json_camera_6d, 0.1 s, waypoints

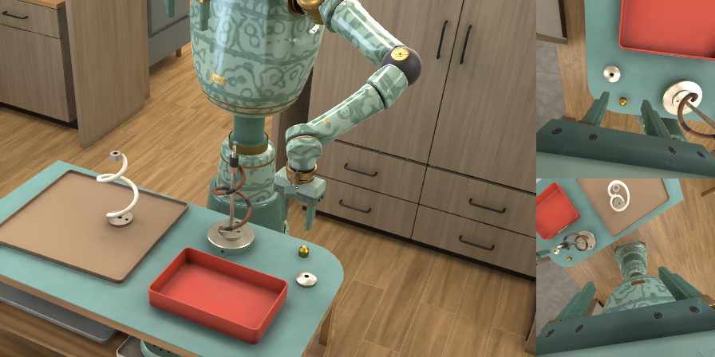R -202 -398 1685, -6 84 54, -75 -40 53, 110. L 67 98 1599, -6 84 53, -86 -32 41, 56. Base. Camera 1108, 6 -84 -54
{"right": {"position": [-0.202, -0.398, 1.685], "rotation": [-0.657, 0.376, -0.654, -0.752, -0.397, 0.527], "gripper": 0.110}, "left": {"position": [0.067, 0.098, 1.599], "rotation": [-0.515, 0.433, -0.740, -0.855, -0.316, 0.411], "gripper": 0.056}, "base": [0.000, 0.000, 0.000]}

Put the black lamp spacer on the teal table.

{"right": {"position": [-0.202, -0.398, 1.686], "rotation": [-0.656, 0.375, -0.655, -0.752, -0.395, 0.527], "gripper": 0.110}, "left": {"position": [0.045, 0.046, 1.587], "rotation": [-0.480, 0.446, -0.756, -0.876, -0.300, 0.379], "gripper": 0.051}, "base": [0.000, 0.000, -0.001]}
